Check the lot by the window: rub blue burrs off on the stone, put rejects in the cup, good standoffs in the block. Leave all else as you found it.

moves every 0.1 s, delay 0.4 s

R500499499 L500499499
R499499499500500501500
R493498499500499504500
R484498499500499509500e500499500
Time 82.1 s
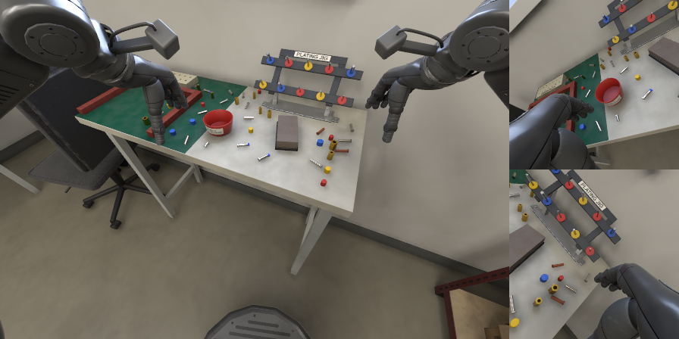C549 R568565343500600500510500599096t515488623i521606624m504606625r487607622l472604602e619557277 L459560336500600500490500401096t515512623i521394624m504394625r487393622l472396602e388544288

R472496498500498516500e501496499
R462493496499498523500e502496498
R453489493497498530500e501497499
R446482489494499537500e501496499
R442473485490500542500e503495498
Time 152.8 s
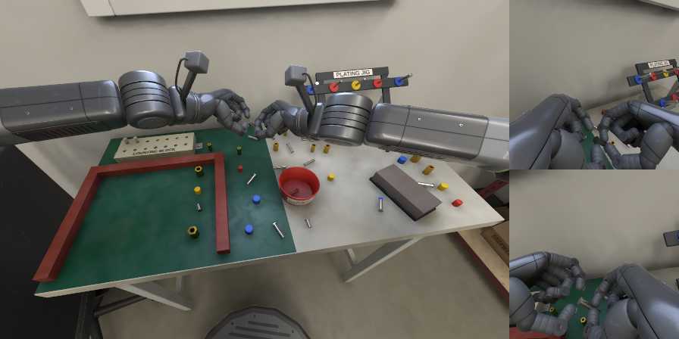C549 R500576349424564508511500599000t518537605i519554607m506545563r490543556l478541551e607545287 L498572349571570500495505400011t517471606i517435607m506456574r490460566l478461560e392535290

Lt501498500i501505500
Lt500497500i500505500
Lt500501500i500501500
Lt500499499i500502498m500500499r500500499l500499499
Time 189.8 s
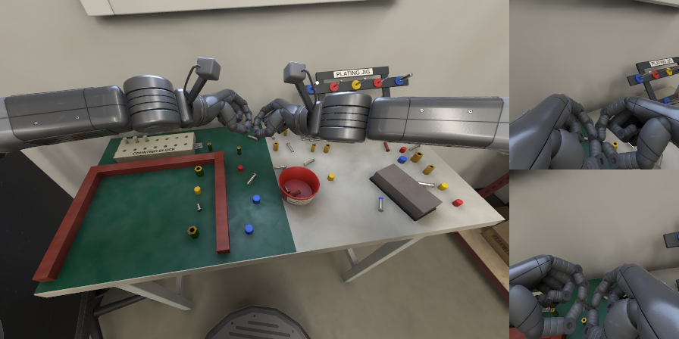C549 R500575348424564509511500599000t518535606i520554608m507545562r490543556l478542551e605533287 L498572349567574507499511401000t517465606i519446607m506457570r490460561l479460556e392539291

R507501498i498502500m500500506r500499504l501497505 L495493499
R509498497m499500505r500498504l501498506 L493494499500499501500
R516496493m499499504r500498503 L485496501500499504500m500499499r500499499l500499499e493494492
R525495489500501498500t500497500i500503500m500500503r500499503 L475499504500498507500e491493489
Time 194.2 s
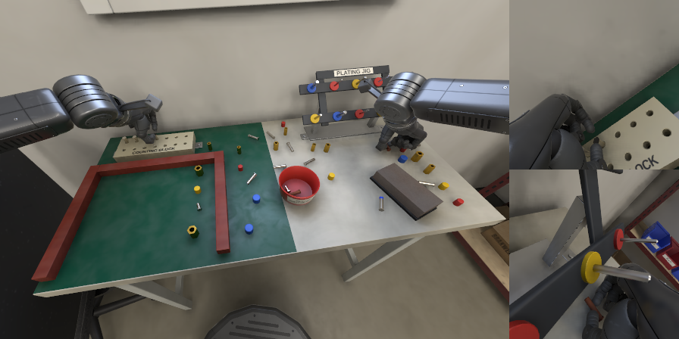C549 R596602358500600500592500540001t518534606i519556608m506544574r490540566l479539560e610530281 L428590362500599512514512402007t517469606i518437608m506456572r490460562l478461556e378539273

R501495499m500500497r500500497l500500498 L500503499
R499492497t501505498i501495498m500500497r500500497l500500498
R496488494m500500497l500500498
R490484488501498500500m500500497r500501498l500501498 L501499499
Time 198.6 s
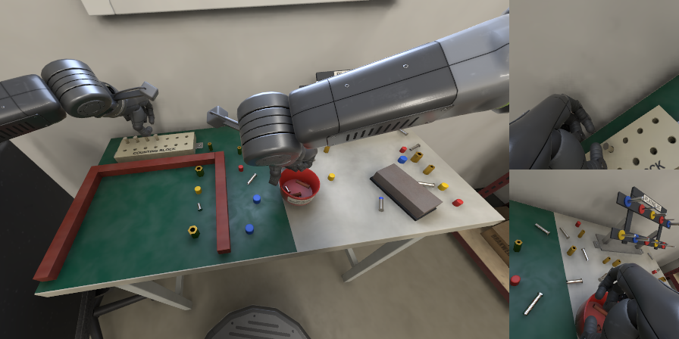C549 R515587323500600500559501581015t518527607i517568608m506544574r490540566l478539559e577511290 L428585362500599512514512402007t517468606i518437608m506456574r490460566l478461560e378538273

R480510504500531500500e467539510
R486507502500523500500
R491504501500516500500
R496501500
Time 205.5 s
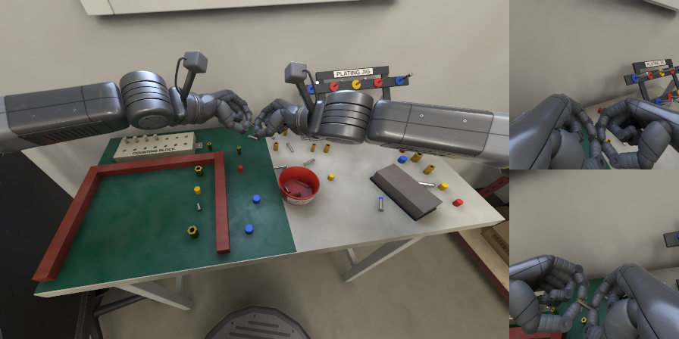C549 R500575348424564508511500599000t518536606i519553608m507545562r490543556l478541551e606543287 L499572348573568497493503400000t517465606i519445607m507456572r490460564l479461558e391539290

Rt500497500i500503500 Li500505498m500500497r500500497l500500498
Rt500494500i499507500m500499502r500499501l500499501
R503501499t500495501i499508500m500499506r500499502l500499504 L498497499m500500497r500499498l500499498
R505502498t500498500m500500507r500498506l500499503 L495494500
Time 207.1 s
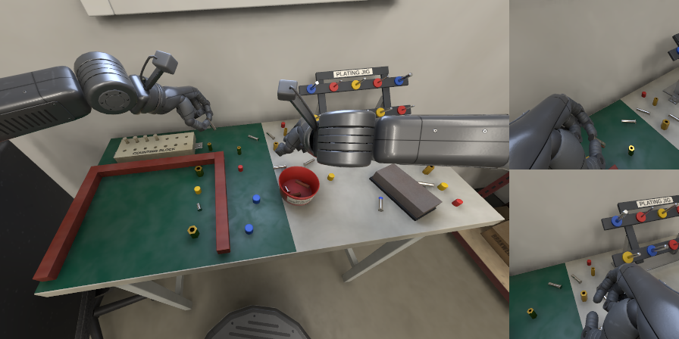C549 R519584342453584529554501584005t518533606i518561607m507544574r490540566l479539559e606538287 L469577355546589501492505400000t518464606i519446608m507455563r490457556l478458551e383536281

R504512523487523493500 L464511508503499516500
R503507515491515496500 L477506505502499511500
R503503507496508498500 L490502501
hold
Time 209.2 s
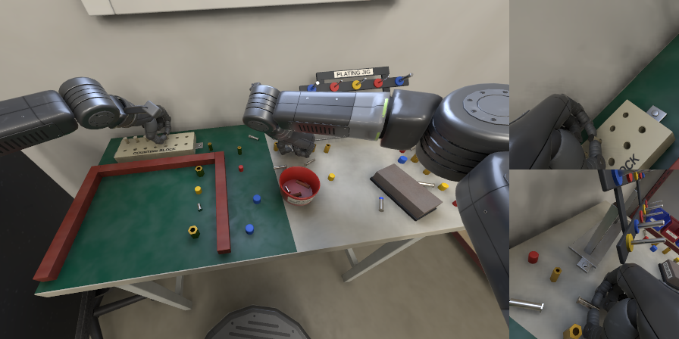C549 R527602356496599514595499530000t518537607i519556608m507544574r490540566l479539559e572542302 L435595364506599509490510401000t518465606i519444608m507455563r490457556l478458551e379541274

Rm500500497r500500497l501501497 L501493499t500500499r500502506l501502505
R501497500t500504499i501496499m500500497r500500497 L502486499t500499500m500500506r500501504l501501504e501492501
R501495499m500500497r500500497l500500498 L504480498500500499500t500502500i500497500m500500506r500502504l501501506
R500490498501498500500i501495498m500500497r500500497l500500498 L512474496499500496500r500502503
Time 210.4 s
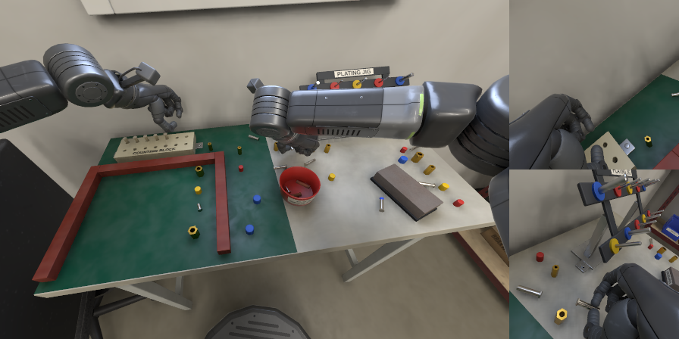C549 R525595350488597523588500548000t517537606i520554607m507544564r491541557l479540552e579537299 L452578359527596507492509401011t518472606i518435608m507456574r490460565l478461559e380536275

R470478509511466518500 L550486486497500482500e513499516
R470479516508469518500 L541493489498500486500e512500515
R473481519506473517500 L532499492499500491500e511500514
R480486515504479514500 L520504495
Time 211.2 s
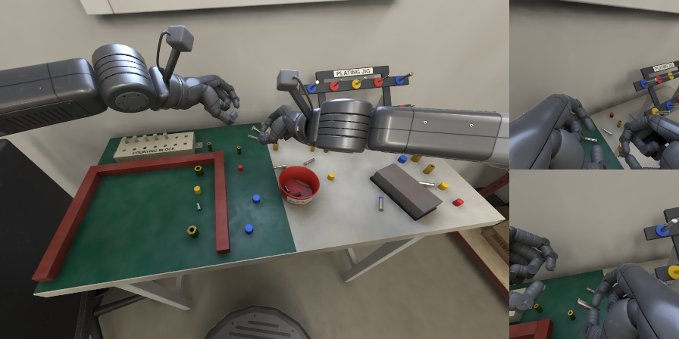C549 R503577346429569514520500598000t518537606i519554608m507545563r490542556l478542551e606540287 L493565349568574501495506400011t518472606i518435608m507456574r490460566l478461559e388533286

R501499500
hold
hold
L502503498502498496500
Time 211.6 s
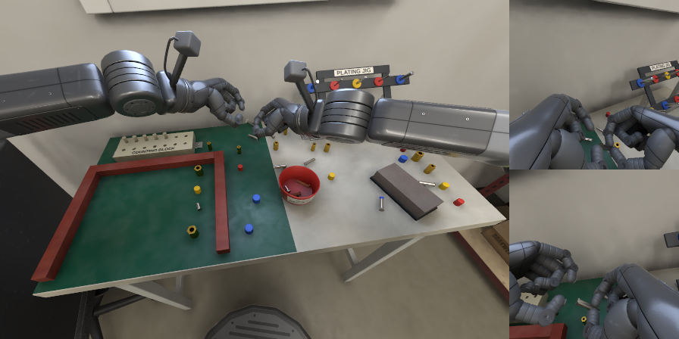C549 R500575348424565508510500599000t518537606i519554608m507545563r490542556l478542551e606542287 L494567349569573501495506400011t518472606i518435608m507456574r490460566l478461559e390534287

L503507497503497492500
L506510496503497492500
L508510496502497494500t500497500i500503500
L509508497501498496500t500495500i500505500
L508505498i500505500
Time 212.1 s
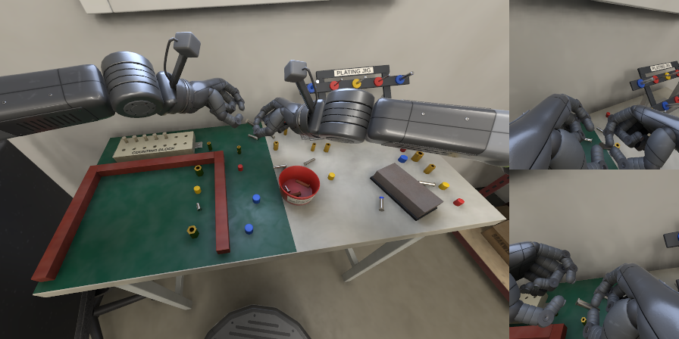C549 R500575348424565508511500599000t518537606i519554608m507545563r490542556l478542551e606542287 L494567349570572502496507400011t518472606i518435608m507456574r490460566l478461559e389535287

L505501499t500497500i501506500
L502500499i501506500
Lt500498500i501506500
Lt500500499i500501499
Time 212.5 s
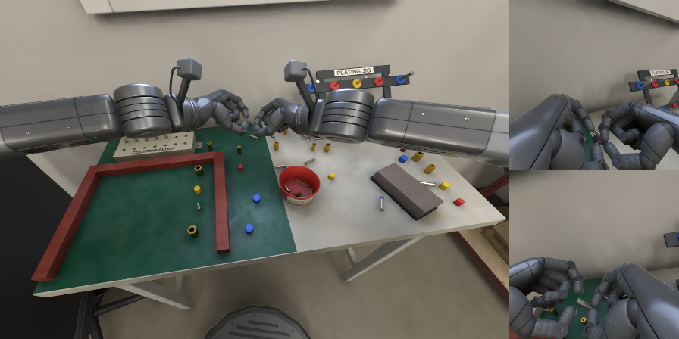C549 R500575348424565508511500599000t518537606i519554608m507545563r490542556l478542551e606542287 L497571348576565507501510400008t518469606i518437608m507456574r490460566l478461559e389541288

Li500502498
Lt501497498i501504497m500500497r500500498l501500498
Lt501495498i501505497r500500497
Rt500504498i500496498 Lm500500497r500500497l501500497
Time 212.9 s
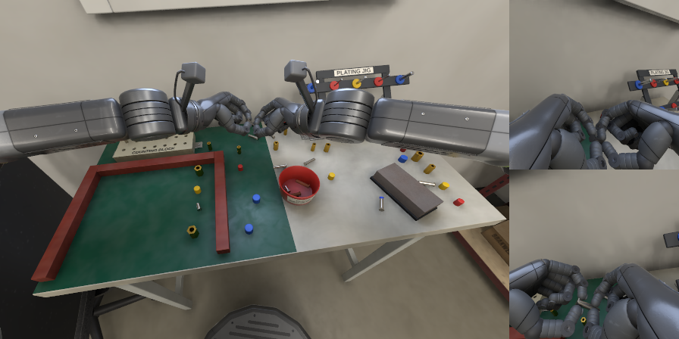C549 R500575348424565508511500599000t518537606i519554608m507545563r490542556l478542551e606542287 L499572348576565507501510400002t518466607i519444609m507456574r490460566l478461559e390542289

R500499499t500501499i500499499 Lt500495498i501505498m500500497r500500497
R500498499t500499500i500501500e499497500 L499498499t500497499i501503499m500500497r500500497l500500498
Rt500499500e499497500 Lt500499500i500502500m500500497r500500497l500500498
Rt500498500i500502500 Lm500500497r500499498l500499498
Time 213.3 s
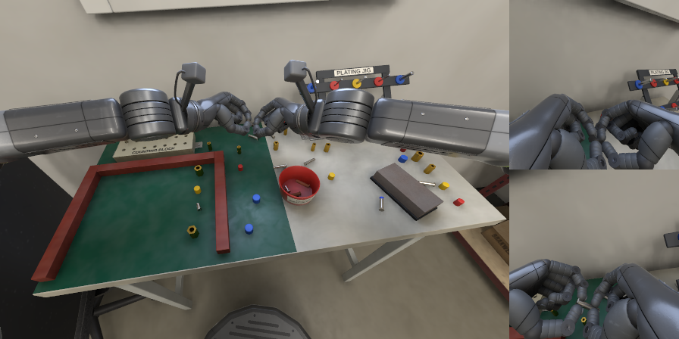C549 R500575348424565508511500599000t518537606i519554608m507545563r490542556l478542551e606542287 L499572348576565507501510400000t518466606i519445607m507456571r490460564l479461558e390542289

Rt500497500i500503500 L500499499m500500499
Rt500494500i500508500m500499502r500499502l500499501 L500498499t500497499i500503499r499498500
R503500499t500495501i499507500m500499506r500497503 L498496499
R505502498t500498500i499505500m500498507r500499505l500499504 L495494498
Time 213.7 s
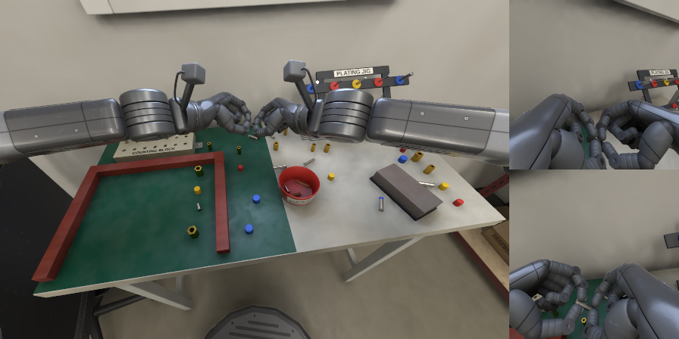C549 R500575348424565508511500599000t518536606i519554608m507545563r490542556l478542551e606542287 L498572348576565507501510400000t518465606i519446607m507456568r490460560l479461555e390542289

R507501498i499502500m500499507r500499504 L494494499
R508497498m500500505l501499506 L492495500500500502500
R509488498m499501504r500500502 L485498503501500505500
R510479498r500500502l501499504 L475501506501501510500
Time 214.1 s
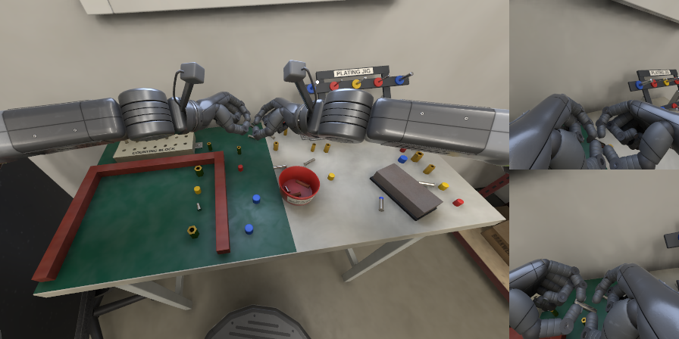C549 R500575348424565508511500599008t518530606i519561608m507544565r490541557l478541551e606542287 L498572348576565507501510400000t518465606i519446608m507456567r490458560l479460554e389542289

R511468498m500500501r500500502e506477490 L463507510501501516500e491487487
R513463499500498498500r500500502 L455511513501501521500e491486487
R524467501500496495500r500500502 L449516515501501525500e493490489
R538478503499494491500r500500502e516485481 L447519517501502528500e495494493
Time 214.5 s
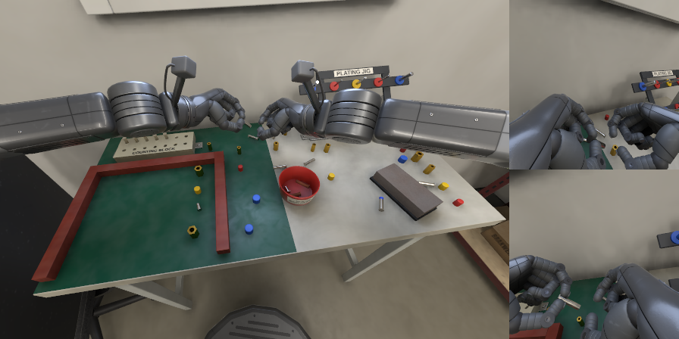C549 R503575348424565508511500599008t518531606i518563608m507543572r490540562l478540557e609541285 L495570349575566507501510400000t518465606i519446608m507456567r490458560l479460554e387540286

R553489504499492488500e519497479 L446520518502501529500t501496498i501503498e499495494
R563501505499490486500e522507479 L447521517501501528500t501495498i501504498m500500499r500500499l500499499e500496498
R567502505501489485500e521509479 L452516516501501525500m500499498r500499498l500499498
R568504504501488484500e517508482 L458514513501500522500t501494497i501505497r500499497
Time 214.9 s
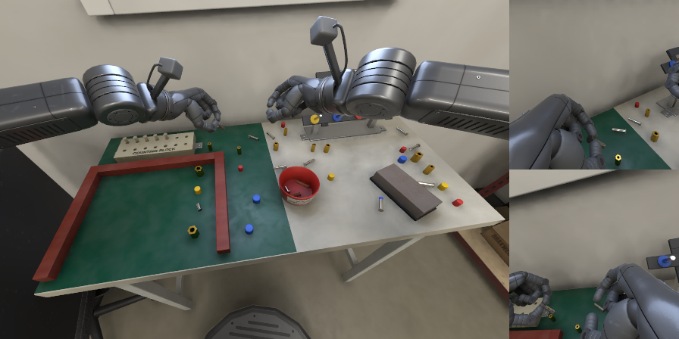C549 R510562348426567506508500600008t518531606i518564608m506543574r490540565l479539559e612532281 L476576354554584507496511401000t518465606i519446608m507456567r490458560l479460554e384536281

R568505503501488483500 L469511509501500517500i501506497m500499498l500499498
R568504504502489483500 L480507506501500512500m500500498
R568504505503489484500 L491502503t500494497
R568505505504488484500e507505491 L497500500r500499499
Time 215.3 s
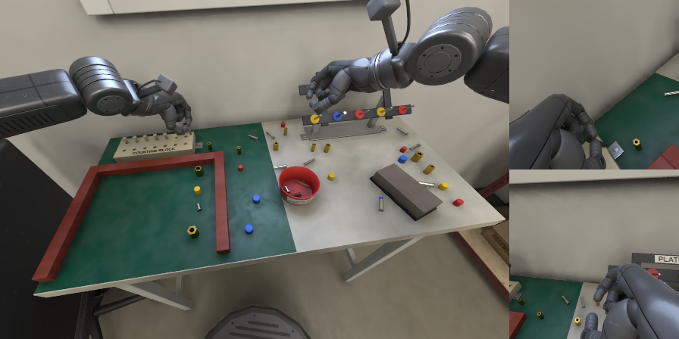C549 R534560351439579498496500600008t518531606i518564608m506543574r490540566l479539559e620532272 L452585361519598507491509401000t518465606i519446608m507456566r490458559l478459553e383534279

R568505505504488484500e505501492
R567505504505489484500
R567505504505489484500
R566506504505489484500
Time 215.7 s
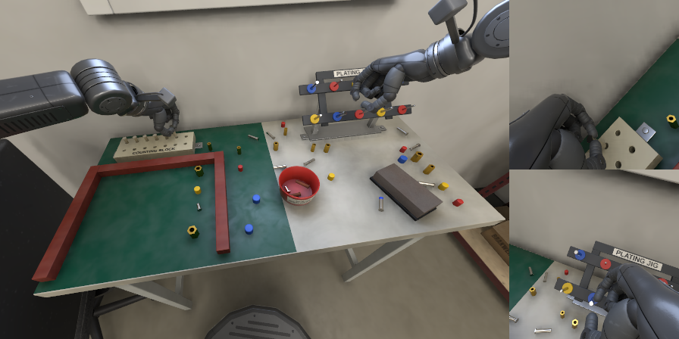C549 R562563353459591492480500598008t518531606i518564608m506543574r490540566l479539559e626536266 L442589364501600508489508401000t518465606i519446608m507455563r490457557l478458551e383534279

R560509504506490486500
R551513504506491488500e502506498
R535522502504494491500e502505499 L500499499
R521529501502497494500
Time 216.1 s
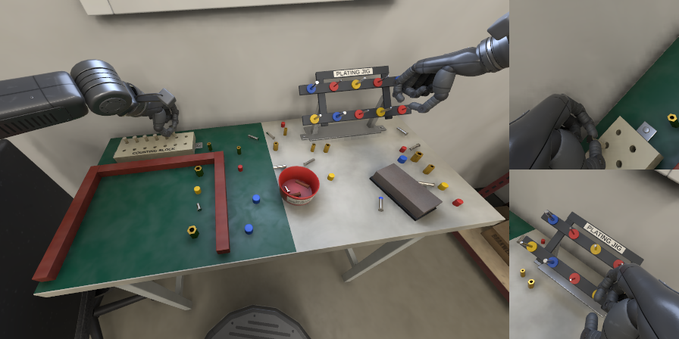C549 R591566355481598493465500594008t518531606i518564608m506543574r490540566l479539559e628537263 L442589364501600508489508401000t518465606i519446608m507455563r490457556l478458551e383534279

R509535499
R503539499
R500537499
R498533499
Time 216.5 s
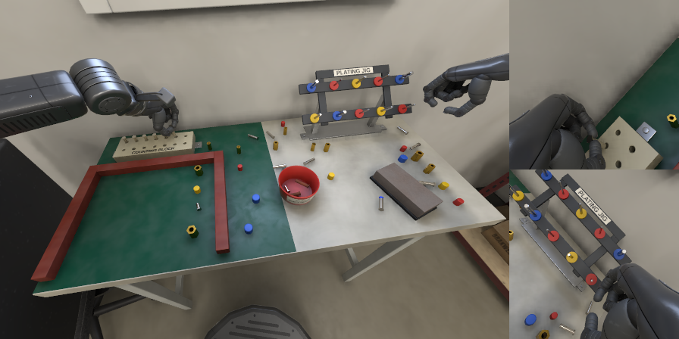C549 R612572357498600499454500589008t518531606i518564608m506543574r490540566l479539559e628539262 L442589364501600508489508401000t518465606i519446608m507455563r490457556l478458551e383534279

R499525499
R499516499501499500500
R500506499
R499501499500500500500
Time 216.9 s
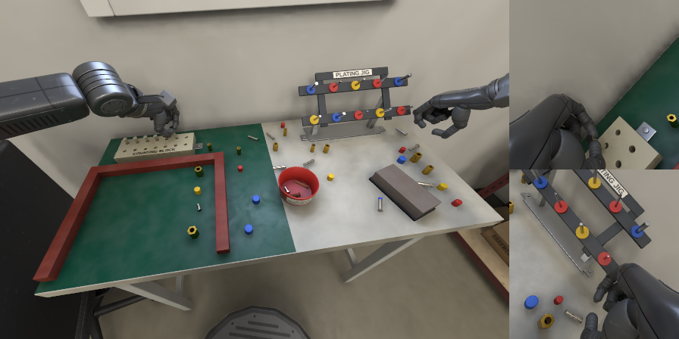C549 R615588358500600500453500588008t518531606i518564608m506543574r490540566l479539559e630546261 L442589365501600508489508401000t518465606i519446608m507455563r490457556l478458551e383534280

hold
hold
hold
hold
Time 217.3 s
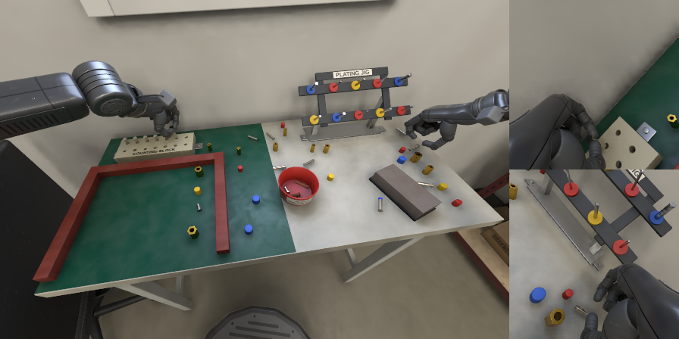C549 R615596358500600500452500588008t518531606i518564608m506543574r490540566l479539559e630549261 L442589364501600508489508401000t518465606i519446608m507455563r490457556l478458551e383534280

hold
L499499499
R499498499
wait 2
Lt502494497
hold
R500502499 L500500499501500501500
R500506499 L500500499502500502500
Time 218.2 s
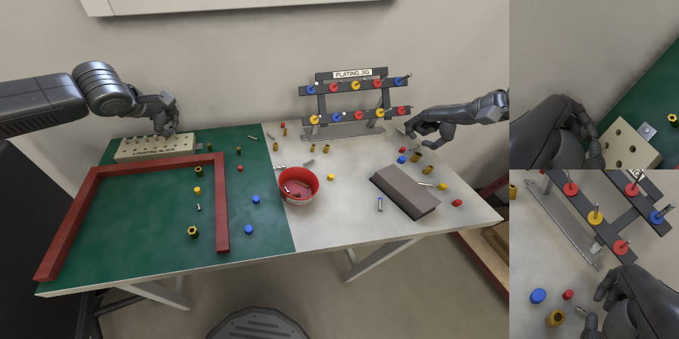C549 R615596358500600500453500588008t518531606i518564608m506543574r490540566l479539559e630549261 L442589365501600508489508401000t518465606i519446608m507455563r490457556l478458551e383534280

R500511500 L501502499503500502500
R501514500 L502504499504500502500
R500513500t499504501i500495500e499502503 L501507499503500502500
R500509499 L500509499
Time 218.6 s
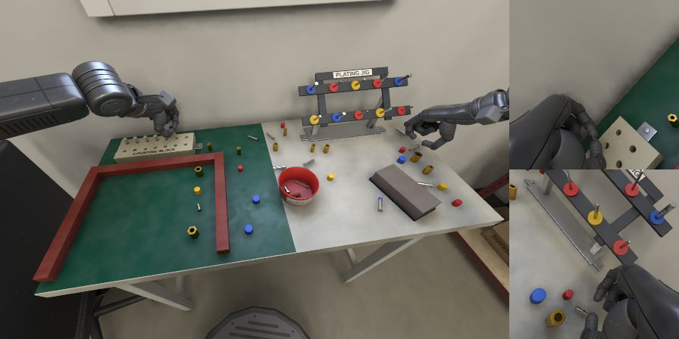C549 R615596358500600500453500588008t518531606i518564608m506543574r490540566l479539559e630549261 L442589365501600508489508401000t519465606i519446608m507455563r490457556l478458551e383534280

R500503499t500504500i501495500 L500509499t500497499i500503499
Ri501495500 L500507499t501500500i500501500
R500500499t500502500i500495500 L500504499t500501500i500499500
Rt500502500i500495500 Lt500502500i500498500
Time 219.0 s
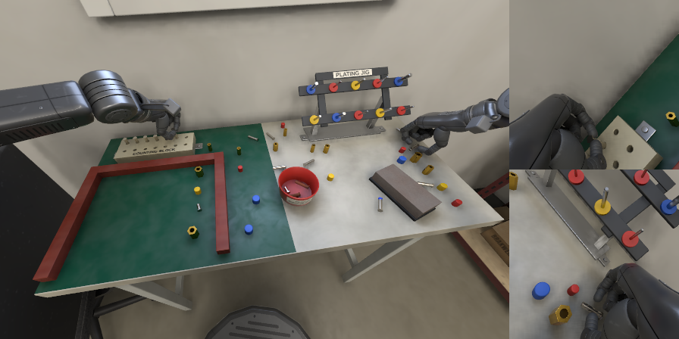C549 R615602358500600500453500588007t518531606i518562608m506543574r490540566l479539559e630551261 L442591365498599513489512401000t519465606i519446608m507455563r490457556l478458551e383535280

Rt500501500i500497500 Lt500503500i500497500
Rt500500499i500498499 Lt500503500i500497500
Rt501502497i501497497m500500497r500501498l500501498 L500498500t499504500i499493500m500501504r500502503l501502502
Rt501504497i501495497r500500497l501500497 L499495500t499501500i499494499m500502507r500501503l500501503
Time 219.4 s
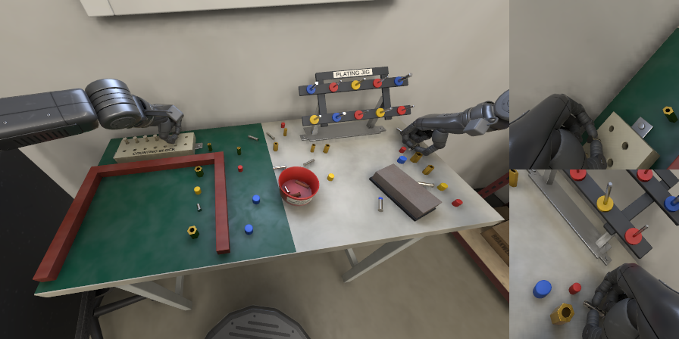C549 R615602358500600500453500588000t517535606i519556608m506543574r490540566l479539559e630551261 L442594365497599513489512401000t519466607i519446609m507455563r490457556l478458551e383536281

R500499498i501496498m500500497r500500497l501500497 L499489499m500502507r500502506l501502505
R500496498t500505498i501495498m500500497r500500497l501500497 L499482499m499500506l500501504
R499492498500499500500m500500497r500500497 L503475498500500499500t499502500i499497500m499499504
R499486499m500500497r500500497l500500498 L508469497500500497500i499497500m500499503r500500502l500500502
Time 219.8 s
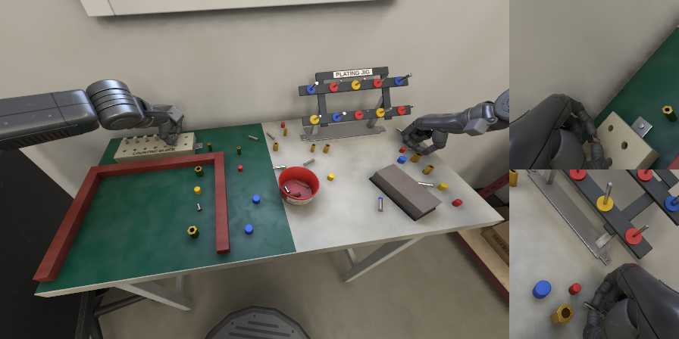C549 R615602358500600500453500588000t517535606i519554607m507543573r490540565l479539559e630551261 L442595365497599513489512401006t519469606i519442608m507456564r490457557l478459551e383536281

R493481496500496500500m500500497r500500497l500500498 L517468493499500492500r500500502e503488499
R485477490501491500500m500500497l500500498 L529471489497500486500t500501500m500500501r500500502l501500502
R472478481500484500500 L542476485496500480500r500500502
R460481473500477500500m500501497r500501498l500501498 L552481483496501476500
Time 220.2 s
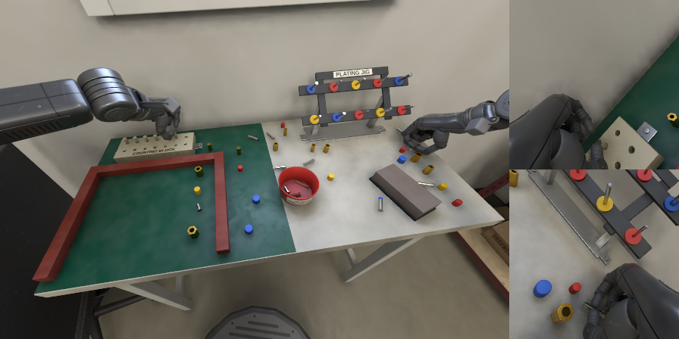C549 R615602358500600500452500588000t517536605i519553607m507543569r490540561l479539555e630551261 L442588365498599513489512401008t518470606i518437608m506457572r490459562l478460557e383535280

R450484467500471500500e503496494 L558485481496501474500r500501501l500500501e506501509
R445487463500468500500e502496496 L560487480495501473500e507501511
R442488461499467500500m500501499r500501499l500501499e500497500 L557487480495501473500e508502512
R442488461499466501500e497499506 L552488482496501475500
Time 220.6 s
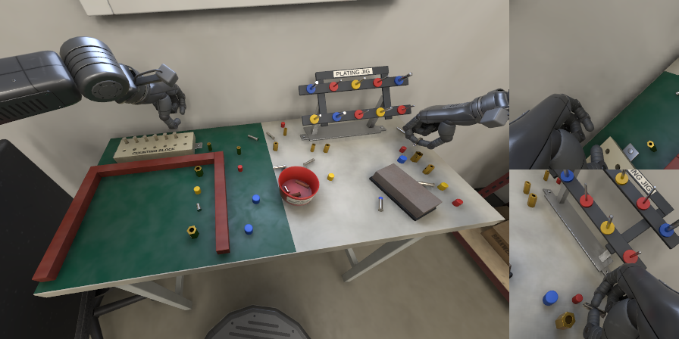C549 R609594354500600500442500581000t517536605i519553607m507544565r490540558l479539553e631549259 L454577361516598510491511401011t517472606i517435608m506457574r490459565l479461559e384531280

R442488461499466501500e495498510 L541490486497500480500
R442489461499466501500i501495497r499502499l500501500e493496513 L529493490498500486500
R444491462500468500500 L517495494499500491500
R450495466500471500500
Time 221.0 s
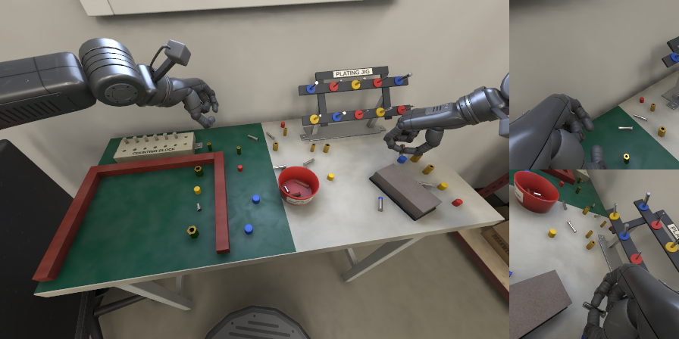C549 R591589342501600501416500555000t517536605i519553607m507545563r490541557l479540551e632547257 L477571355546589505494509401011t517472606i517435608m506457574r490460566l478461560e387532284

R459505472499476501500
R472516480499483501500 L499499499
R484525488499490501500
R494530495500496500500
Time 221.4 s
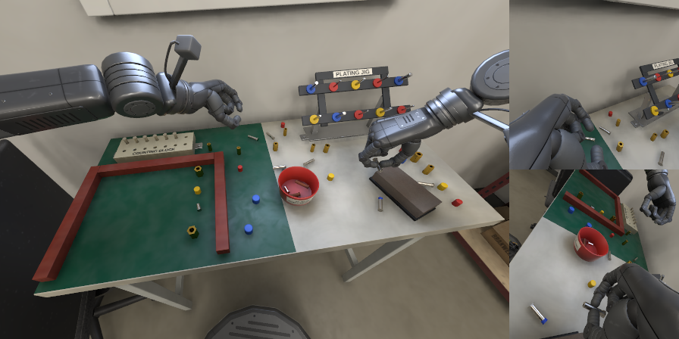C549 R566584324500600501400500506000t517536605i520553607m507545562r490543556l478542551e630546261 L494568350568574501495506400011t517472606i517435608m506457574r490460566l478461560e389533287

R498527498
R500520499e501506499
R500511499e500502500
Rt501505499
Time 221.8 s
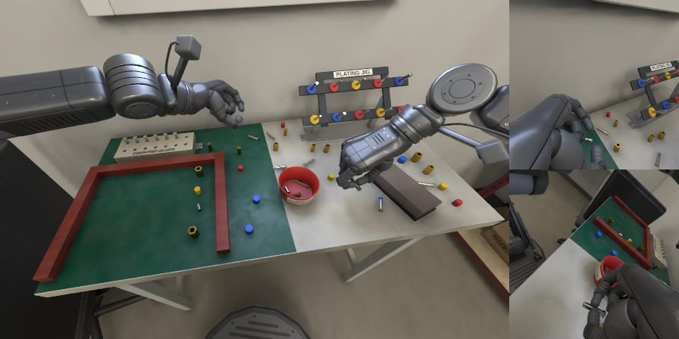C549 R553590316500600500402500480000t517536605i520553607m507545562r490543556l478542551e627549267 L494567349568573501495506400011t517472606i517435608m506457574r490460566l478461560e390534288

R500500499
hold
hold
R500501500
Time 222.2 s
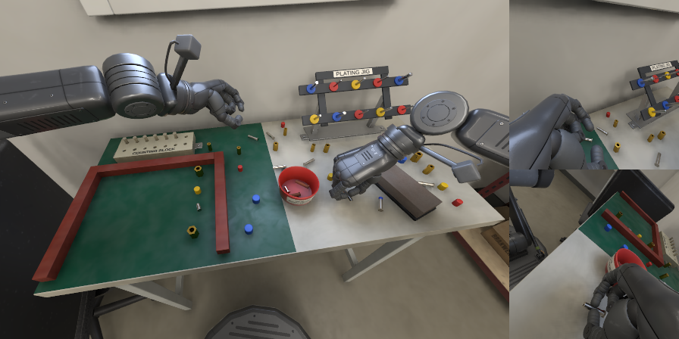C549 R553599315500600500402500479000t517536605i520553607m507545562r490543556l478542551e627552267 L494567349568573501495506400011t517472606i517435608m506457574r490460566l478461560e389533287

R500503500t501503499i500496498
R500505499t500501499i500498499
R500504499t500499500i500501500
R500502499t500499500
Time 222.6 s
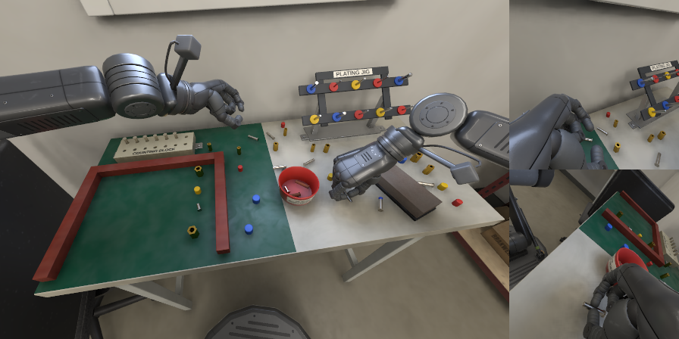C549 R553599315500600500402500479000t518537606i520554608m507545562r490543556l478542551e627552267 L494567349568573501495506400011t517472606i517435608m506457574r490460566l478461560e390534287

Rt500498500i500502500
Rt500497500i500504500m500500501
Rt500495501i499508500m500499505r500499502l500500502
Rt500497500m500499506r500498506l501498505
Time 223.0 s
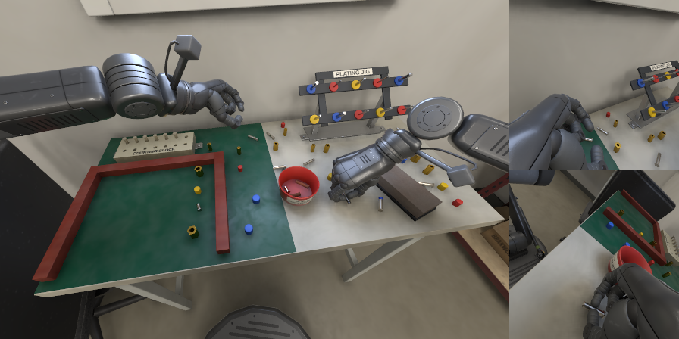C549 R553601315500600500402500479000t517536606i519554608m507545562r490543556l478542551e627553267 L494567349568573501495506400011t517472606i517435608m506457574r490460566l478461560e390534287

Rt500499500i499504500m500500506r500499504l501496505
R500496499i499501500m500500506r501497504l501498505
R500493499500501500500m500499505r500498504l500500503
R500490499500505500500l500500503
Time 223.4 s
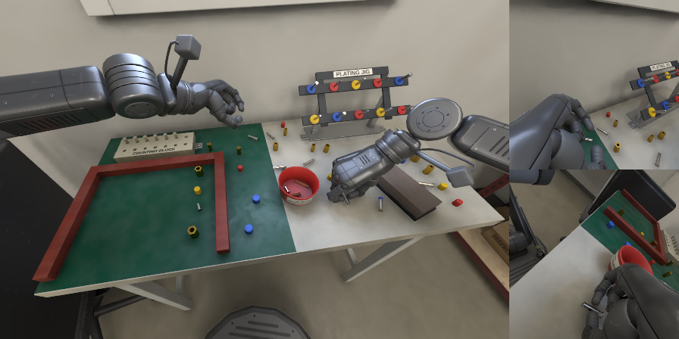C549 R553602316500600500402500479005t517532606i519559608m507545564r490543556l478542551e627553267 L494567349568573501495506400011t517472606i517435608m506457574r490460566l478461560e390534287

R500488499500510500500t500498500i500502500r500500502
R500489499500519500500m500500501r500501502
R501492499500528500500
R501495498500535500500e513491476
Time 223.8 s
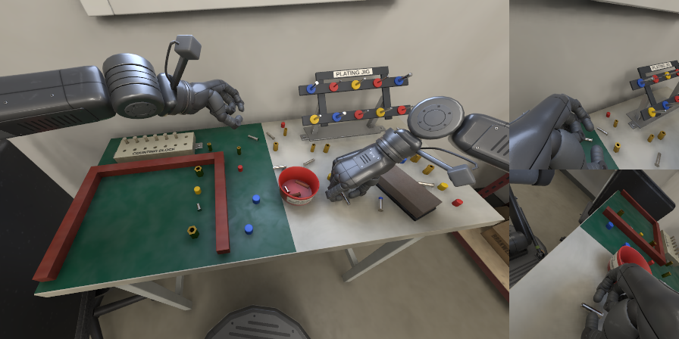C549 R553601315500600500402500480007t517532606i518563608m507544572r490539563l478539557e627553266 L494567349568573501495506400011t517472606i517435608m506457574r490460566l478461560e390534287

R501497498501539500500
R501498498501541500500
R501498498500540501500
R501498498500541501500
